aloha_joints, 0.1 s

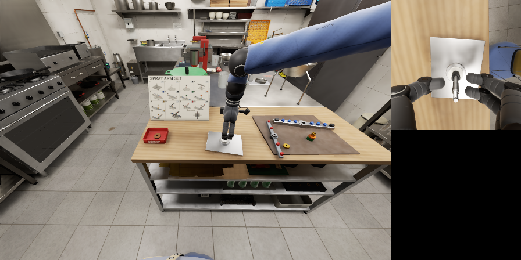R joints 121 28 -119 115 -67 19 -2, 683 -98 936, 0 0 -100, -100 7 0, 40, tips 0 -33 159, 15 29 160, -15 30 160. Torso joints 585. Base. Camera 141 6 1410, 75 9 -65, 12 -99 0
[2.114, 0.491, -2.073, 2.010, -1.167, 0.330, -0.030, 0.26, 0.000, -0.033, 0.159, 0.015, 0.029, 0.160, -0.015, 0.030, 0.160, 0.585, 0.000, 0.000, 0.000]

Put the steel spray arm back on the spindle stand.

[2.171, 0.494, -2.051, 1.998, -1.200, 0.403, -0.046, 0.31, 0.000, -0.036, 0.159, 0.015, 0.034, 0.159, -0.015, 0.034, 0.160, 0.585, 0.000, 0.000, 0.000]
